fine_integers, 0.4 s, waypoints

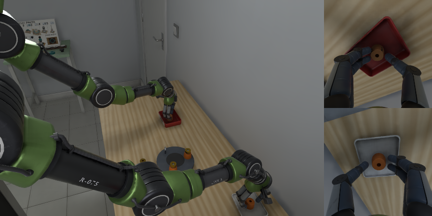R 715 -257 33, -1 -1 -100, -96 29 0, 43, tips 0 -30 145, 12 30 146, -12 29 147. L 709 363 39, 0 0 -100, 80 60 0, 31, tips 0 25 145, 12 -24 146, -12 -24 146. Base. Camera 204 -535 817, 37 73 -58, 89 -46 -2
71468,-25694,3347,18681,-25169,20,4254,0,-3031,14539,1152,2956,14627,-1152,2910,14664,70854,36318,3901,14017,28099,-40,3119,0,2455,14524,1152,-2355,14639,-1152,-2393,14649,0,0,0

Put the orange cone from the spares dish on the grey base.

71377,-25637,3000,18695,-25181,46,4229,0,-3014,14539,1152,2926,14621,-1151,2923,14660,70026,37693,9221,13378,28400,-43,4569,0,3104,14520,1152,-3035,14636,-1151,-3107,14653,-8,-6,-3
